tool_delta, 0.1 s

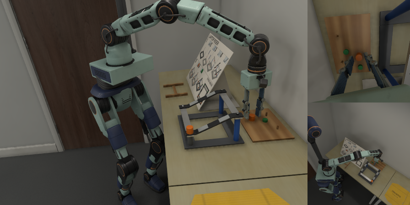R 350 522 834, 0 100 1, -98 0 -19, 40. Base. Camera 566, -5 46 89, 99 11 0

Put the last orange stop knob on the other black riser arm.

R501501505500500500500 B500500500
